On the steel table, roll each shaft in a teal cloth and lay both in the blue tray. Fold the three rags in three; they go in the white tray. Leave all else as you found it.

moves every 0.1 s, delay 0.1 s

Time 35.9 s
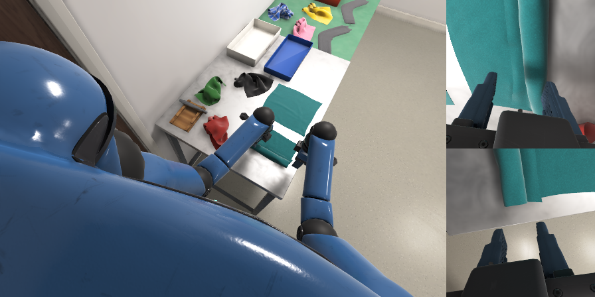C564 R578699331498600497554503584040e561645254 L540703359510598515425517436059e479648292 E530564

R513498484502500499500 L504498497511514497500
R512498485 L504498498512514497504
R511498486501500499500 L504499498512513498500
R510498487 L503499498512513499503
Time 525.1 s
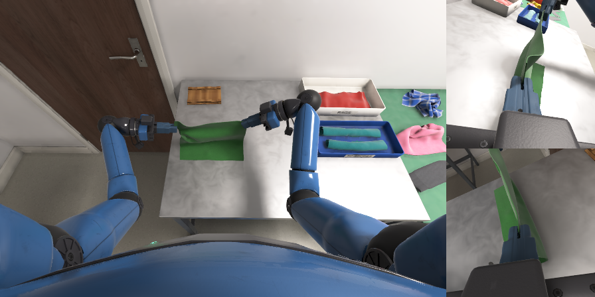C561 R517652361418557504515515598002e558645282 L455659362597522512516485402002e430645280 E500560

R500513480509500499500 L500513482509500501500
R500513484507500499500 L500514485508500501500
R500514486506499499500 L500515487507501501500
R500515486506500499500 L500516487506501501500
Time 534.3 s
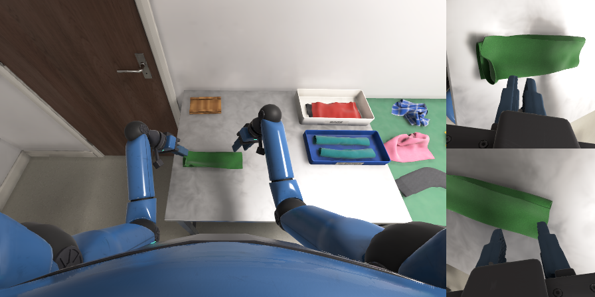C560 R516686355462593499587536533042e549648278 L460686349552584513585449486010e443652264 E500560

R493509496497509489506 L508506497495496515497
R493510496498509488500 L508508498495497516500
R493510497498509488500 L507510497495497516490
R493511497499509489500 L507510497495497516500
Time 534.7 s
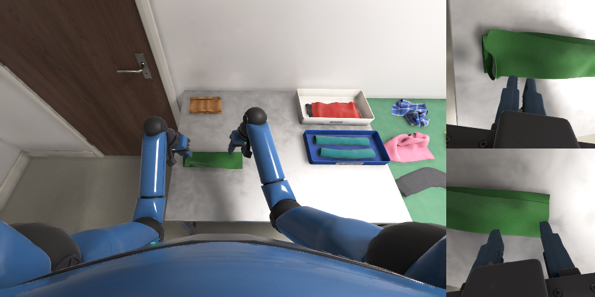C560 R513691353481598500597519517048e545647277 L463689348528596507596472496010e446651266 E500560

R493511497499508490500 L507509498496498515500
R494509497499507491500 L506507498497498513500
R495506498500506493500 L504506498497498510500
L502503499498499505500
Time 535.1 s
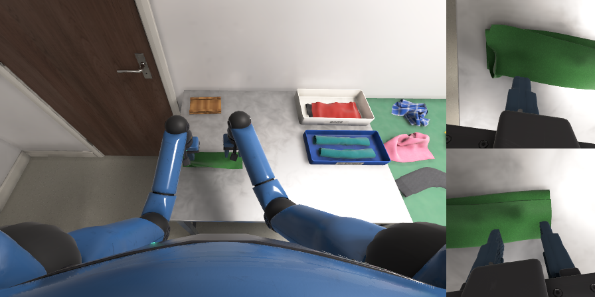C560 R510695352497600500600503505048e541646278 L466693347505600502600495501000e450650269 E500560

hold
hold
R500508500500500500500 L501508501
R499516500 L502516503
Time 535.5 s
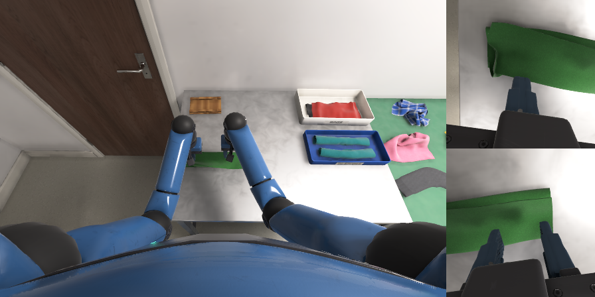C560 R509696352500600500600500502048e540646278 L467694347501600500600499502000e451650270 E500560

R499519500 L502519503
R500519500 L501519503
R500515500 L500517501
R500511499 L499514500
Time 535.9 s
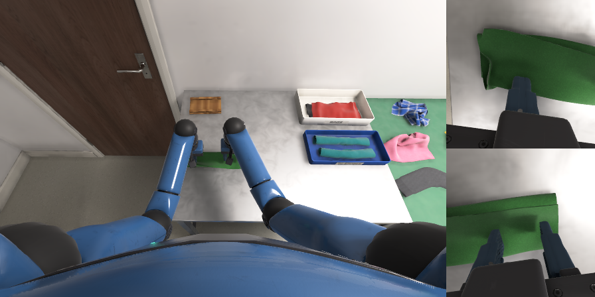C560 R509704352500600500600500502048e540646278 L467702348501600500600499502000e451650270 E500560

R500508499 L498510500
R500506500 L497507499
L495504499
L493502499
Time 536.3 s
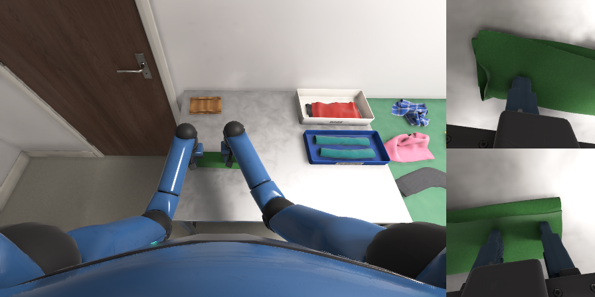C560 R509708352500600500600500502048e540646278 L467707348501600500600499502000e451650270 E500560

L491501500
L490500499
L489500498
L489500498
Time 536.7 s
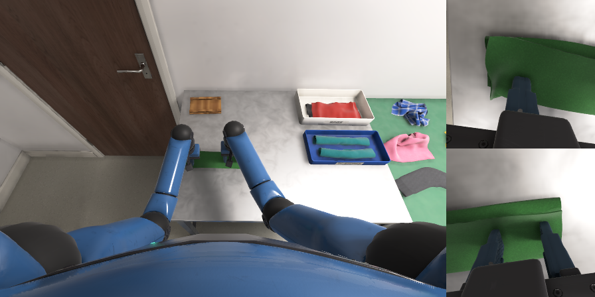C560 R509708352500600500600500502048e540646278 L463707347501600500600499502000e450650269 E500560

L489500498
L489500498
L489500498
L490500499
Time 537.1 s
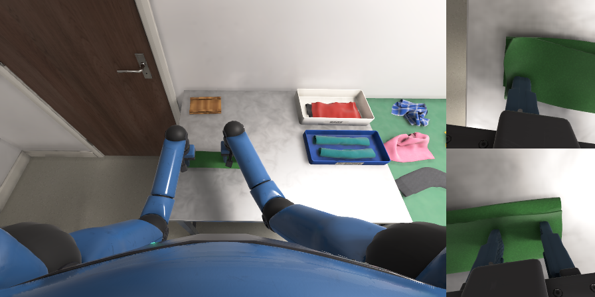C560 R509708352500600500600500502048e540646279 L459707347501600500600499502000e448651267 E500560

L490500499
L490500499
L490499500
L490498500
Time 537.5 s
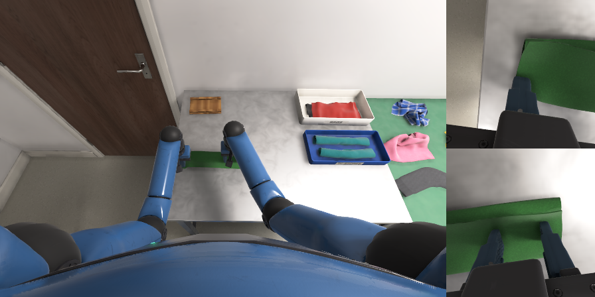C560 R509708352500600500600500502048e540646279 L453707346501600500600499502000e447651266 E500560

L492497500
L494495500500500501514
L498492501500500501507
L503490502500500500514
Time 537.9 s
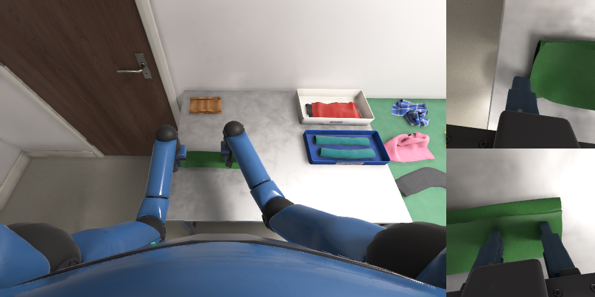C560 R509708352500600500600500502048e540646279 L450706346500600500600500502000e447651266 E500560

L507487504
L509485506500500500512
L510486506
L511490506500500500515
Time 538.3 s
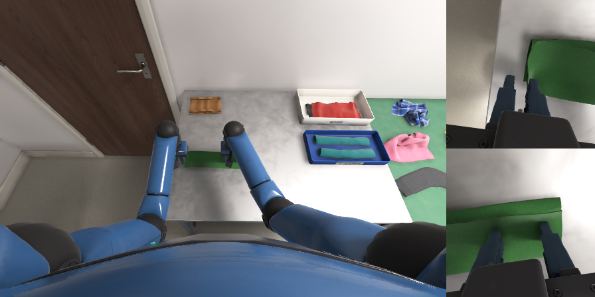C560 R509708352500600500600500502048e540646279 L452700347500600500600500502024e447651268 E500560

L514493507
L518495508500500500511
L518497508
L516498507
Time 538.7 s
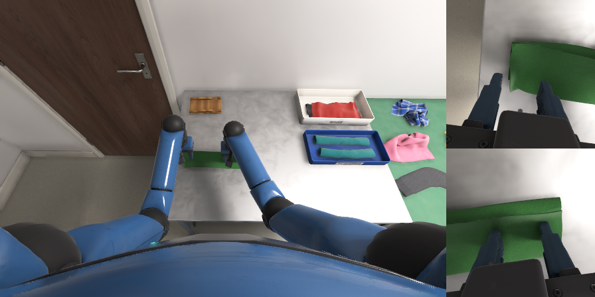C560 R509708352500600500600500502048e540646279 L458697350500600500600500502050e449650272 E500560

L510499504
hold
hold
hold
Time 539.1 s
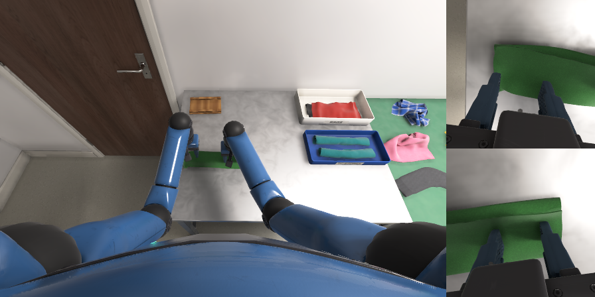C560 R509708352500600500600500502048e540646278 L463696352500600500600500502050e451649274 E500560

hold
L501505501
L501511502
R500502500500500500500 L502514502499500500500
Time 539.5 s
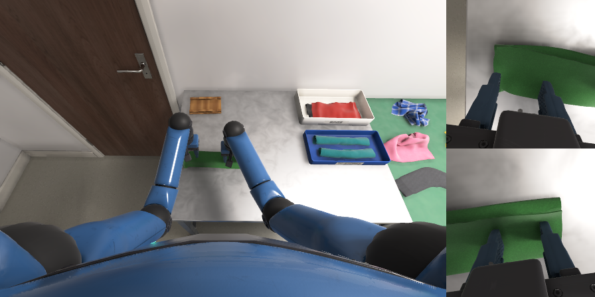C560 R509708352500600500600500502048e540646279 L463697352500600500600500502050e451649274 E500560

L502515502
L502515501500501501500
R501502499500500500500 L502513501
L501510500500500500500
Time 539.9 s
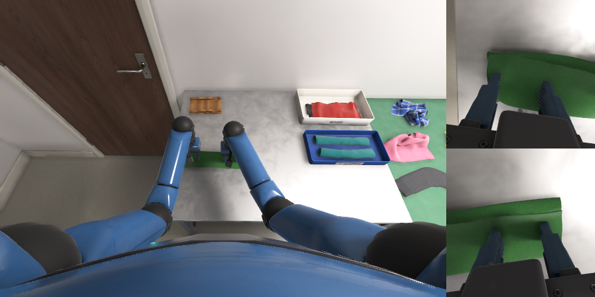C560 R509708352500600501600500502048e540646279 L464703353500600499600500502050e451649275 E500560

L500506501
L500505500
L500505500
L500504500
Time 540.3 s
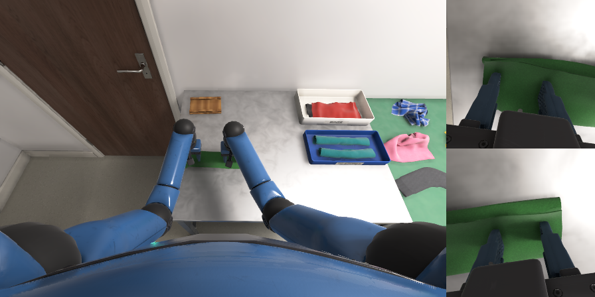C560 R509708352501600501600499502048e540646278 L464707353500600499600500501050e451649275 E500560

L500503500
R500503500499500500494 L500503500500500500494
hold
R500502500500500500500
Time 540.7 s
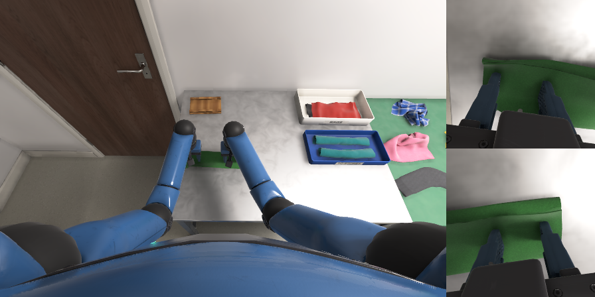C560 R509708353501600501600499502048e540646279 L464708353499600500600501502050e451649275 E500560

hold
hold
hold
R500503500500500500496 L500503500499500500496
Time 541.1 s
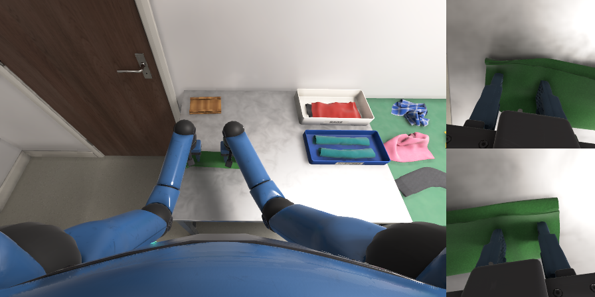C560 R509708352501600501600499502042e540646279 L464708353499600500600501502044e451649275 E500560

L501503500
R500502499499500500495 L502503500500500500495
R499502500 L502503500
R498503500500500500496 L502502499500500499495
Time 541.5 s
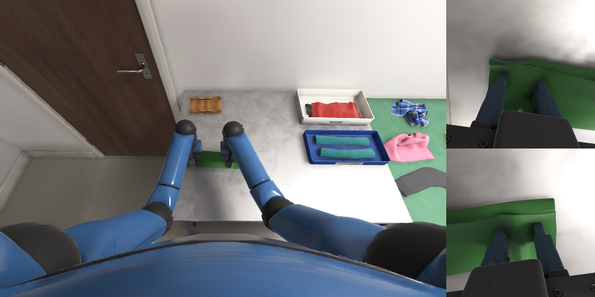C560 R509708352501600500600499502034e540646279 L465708354499600500600501502036e451648275 E500560

R497503499 L503503499
R497502499500500500495 L503503500499500500495
R497503499 L503503500
R498503500499500500495 L503503500500500499495
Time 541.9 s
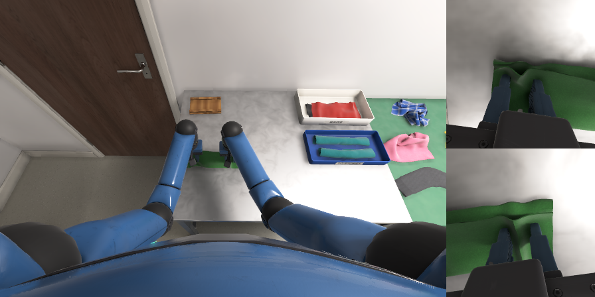C560 R507708352501600501600499502025e539646279 L466708354499600500600501502027e452648275 E500560

R498502500 L503503499
R497503500500500501496 L503503499499500500495
R497503500 L503503500
R498503499500500500495 L503503500500500500495
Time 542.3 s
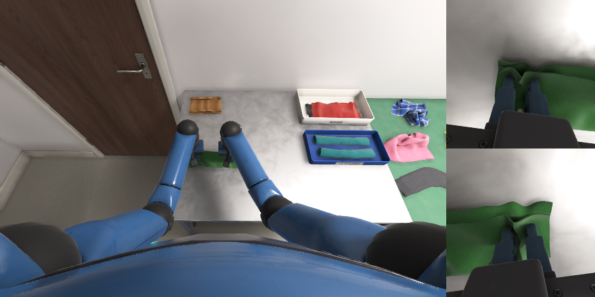C560 R506708353501600501600499502017e539646280 L467708354499600500600501502018e452648275 E500560

R498503499
R497503499499500500496 L502503499499500499496
R497503500 L503503499
R498503500500500500497 L503503500500500500497
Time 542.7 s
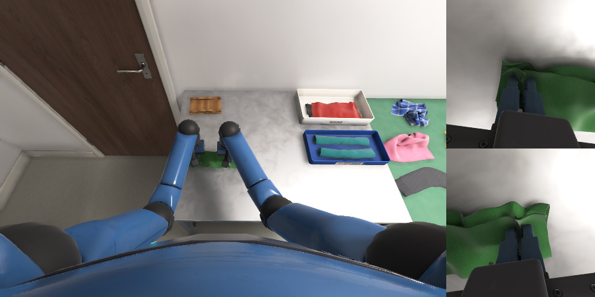C560 R505708352501600501600499501008e538646280 L468708354499600500600501502010e452648276 E500560

R498503500 L503503500
R497503499 L503503499
R497503500 L503503500
R497503500 L503503500
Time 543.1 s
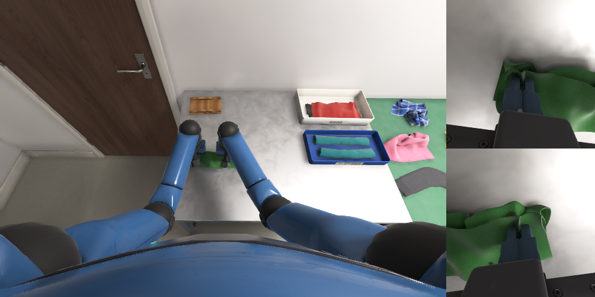C560 R504708352501600501600499501004e538646280 L469708354499600500600501502005e452648276 E500560

R497503500499500500490 L503503500
R497503500 L503503500
hold
R498503500 L501503499
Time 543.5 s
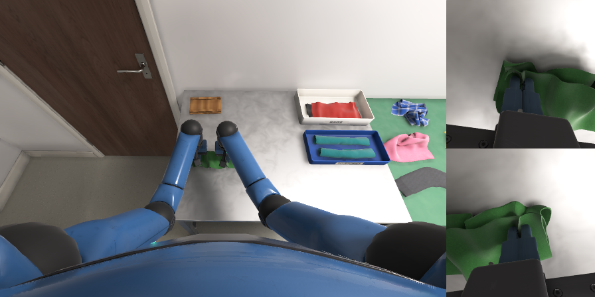C560 R503708352501600500600499501004e537645281 L470708354499600500600501502005e453648276 E500560

hold
hold
hold
R501501499500500501500 L499501500
R502499499 L497500500499500499500
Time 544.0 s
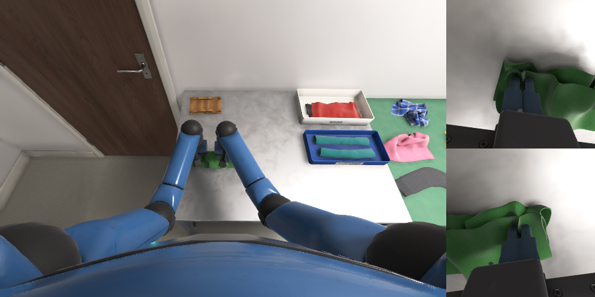C560 R503708352501600501600499502004e537645281 L470708354499600500600501502005e453648276 E500560

R502498500 L496498500
R502496500 L496496499500500499500
R502494500500500501500 L495494499500500499495
R502493499500500502500 L495493499500500499500
